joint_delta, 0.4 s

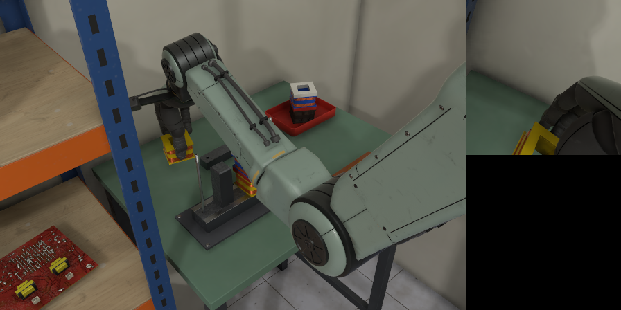R joints -8 25 86 -8 -74 13, 740 81 902, 1 0 -100, 100 -10 1, 51, tips 20 21 149, 28 91 150, 5 91 150, -17 89 145. Torso joints 684. Base. Camera 2 288 1440, 72 -33 -61, -45 -89 -6

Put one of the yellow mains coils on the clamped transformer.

R531452711572341386485t500520497i500488498m500494499r500498500 B500500500
